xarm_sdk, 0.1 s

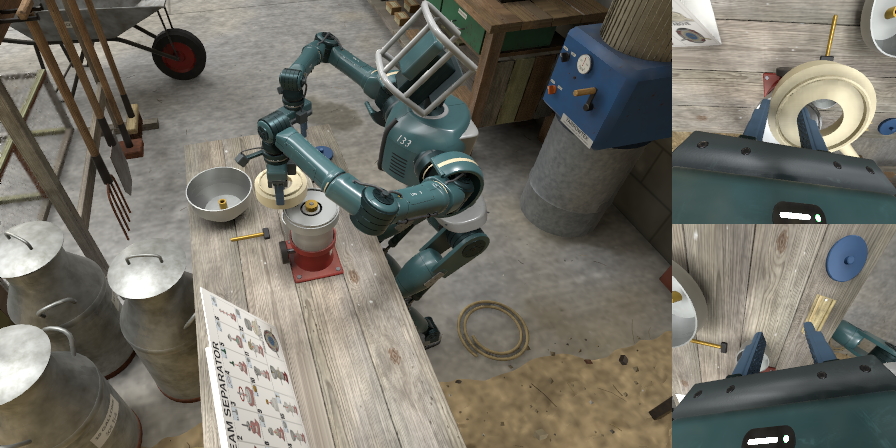R 369 -239 924, -1 1 -100, -87 -50 0, 54. L 478 119 1021, 2 1 -100, -19 -98 -1, 39. Base. Camera 563 994 1854, -18 -65 -74, -97 25 1
right.set_servo_cartesian([369.0, -238.8, 924.2, 179.9, 0.6, -60.0])
right.set_gripper_position(419)
left.set_servo_cartesian([477.5, 119.4, 1021.5, -179.4, -0.8, -11.0])
left.set_gripper_position(299)
base.move(0.0, 0.0, 0.0)

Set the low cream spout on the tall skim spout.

right.set_servo_cartesian([368.9, -238.6, 924.8, 179.9, 0.6, -60.0])
left.set_servo_cartesian([471.0, 110.2, 1022.5, -180.1, -0.9, -15.0])
left.set_gripper_position(216)
base.move(-0.1, 0.1, 0.0)
